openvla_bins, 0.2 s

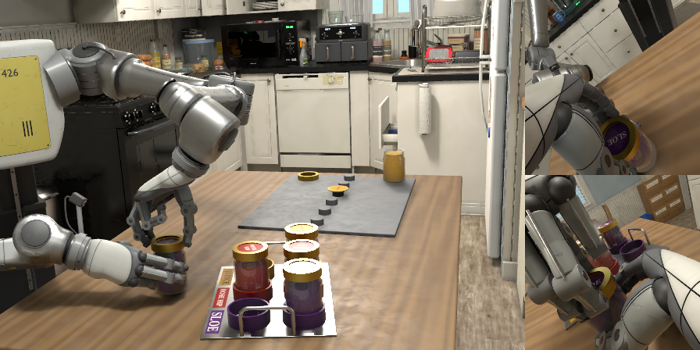R -170 168 1143, 69 27 67, 65 16 -74, 52, tips 13 16 134, 26 84 135, 7 86 135, -11 47 60. L -171 113 1131, 6 97 25, 96 1 -27, 59, tips 12 -13 134, 26 -88 135, 7 -89 135, -11 -44 64. Base. Camera 484, -6 -97 -25

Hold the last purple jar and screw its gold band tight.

128 128 128 128 128 128 92 128 128 128 128 128 128 128 128 128 128 128 128 129 128 128 124 57 109 177 127 131 128 127 124 128 128 125 128 128 129 132 128 128 128
